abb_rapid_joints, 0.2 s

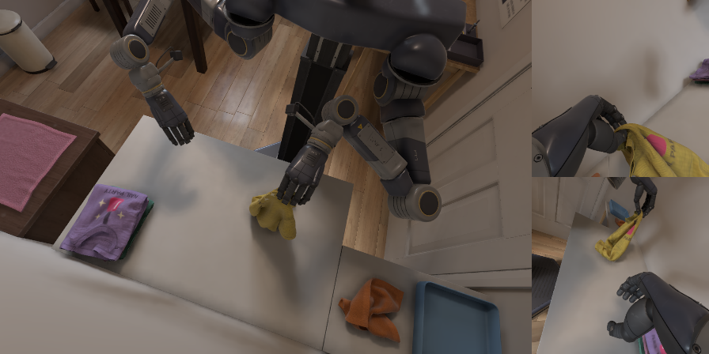R joints 102 99 -94 112 130 -64 -64, 329 -322 970, 0 0 -100, 45 89 0, 50, tips 15 14 124, 21 79 125, 4 79 125, -13 80 122, -28 81 109. L joints 27 68 -80 134 11 -103 71, 429 41 1043, 48 -8 -87, -86 14 -49, 1, tips 14 -42 122, 21 -58 125, 4 -58 124, -13 -54 122, -28 -56 109. Torso joints 548. Base. Camera 659 38 1615, -41 -9 -91, -37 92 7
T_ROB_R: MoveAbsJ [101.9,98.9,-93.8,111.6,130.1,-63.8,-64.2], vmax, fine, tool0;
T_ROB_R: g_MoveTo 49.8;
T_ROB_R: Set_thumb [14.8,14.2,124.0];
T_ROB_R: Set_index [21.2,78.8,125.3];
T_ROB_R: Set_middle [3.7,79.1,125.4];
T_ROB_R: Set_ring [-12.7,79.9,121.6];
T_ROB_R: Set_little [-28.0,81.3,109.0];
T_ROB_L: MoveAbsJ [26.5,67.8,-79.6,134.5,11.1,-103.1,71.0], vmax, fine, tool0;
T_ROB_L: g_MoveTo 0.8;
T_ROB_L: Set_thumb [14.2,-42.0,122.0];
T_ROB_L: Set_index [21.2,-57.8,124.8];
T_ROB_L: Set_middle [4.1,-57.8,124.4];
T_ROB_L: Set_ring [-12.7,-53.9,121.6];
T_ROB_L: Set_little [-27.7,-55.9,109.2];
Set_torso [547.7];
Set_base [0.0,0.0,0.0];

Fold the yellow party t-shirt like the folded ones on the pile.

T_ROB_R: MoveAbsJ [102.1,98.8,-94.9,113.0,128.6,-60.7,-61.6], vmax, fine, tool0;
T_ROB_R: g_MoveTo 49.9;
T_ROB_R: Set_thumb [14.9,14.6,124.0];
T_ROB_R: Set_middle [3.8,78.5,125.4];
T_ROB_R: Set_ring [-12.7,80.0,121.6];
T_ROB_R: Set_little [-27.9,80.8,108.9];
T_ROB_L: MoveAbsJ [22.4,64.4,-85.0,128.8,4.0,-104.7,75.6], vmax, fine, tool0;
T_ROB_L: g_MoveTo 0.0;
T_ROB_L: Set_thumb [16.5,-49.1,119.9];
T_ROB_L: Set_index [21.1,-51.7,122.7];
T_ROB_L: Set_middle [4.3,-55.9,123.4];
T_ROB_L: Set_ring [-12.6,-53.6,121.6];
T_ROB_L: Set_little [-27.7,-55.9,109.3];
